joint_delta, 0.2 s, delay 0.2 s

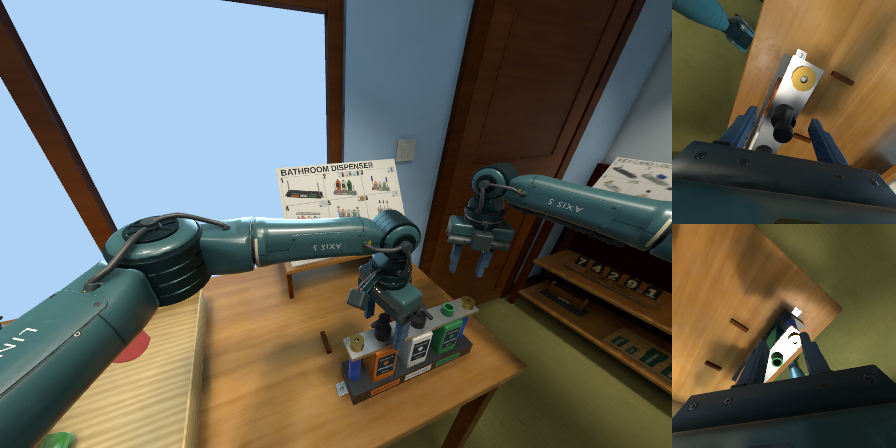R joints 103 57 -97 87 -84 94 54, 501 -354 216, 0 -1 -100, -42 -91 1, 44. L joints 96 -8 -95 75 -83 85 19, 409 -134 165, 0 -1 -100, 90 44 -1, 72. Torso joints 387. Base. Camera 120 -10 545, 88 -9 -46, -11 -99 0

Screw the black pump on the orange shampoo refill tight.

L500499500499500501500462
